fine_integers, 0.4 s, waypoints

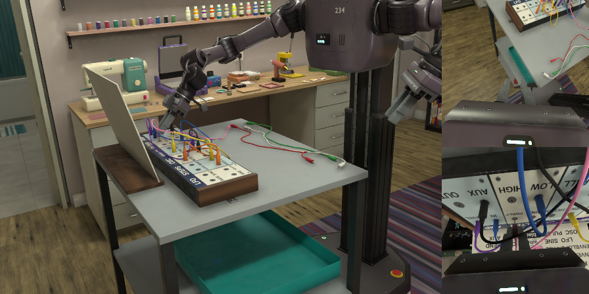R 674 -272 83, 66 -11 -74, 17 99 0, 10. L 447 428 209, 32 -46 -83, -70 -71 12, 22. Base. Camera 1323 942 491, -56 -76 -33, -79 61 -6
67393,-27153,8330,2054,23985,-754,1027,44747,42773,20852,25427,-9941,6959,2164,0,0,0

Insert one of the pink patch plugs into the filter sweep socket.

67186,-27139,6950,2052,23985,-752,0,44698,42795,20864,25423,-9939,6961,2164,2,1,2
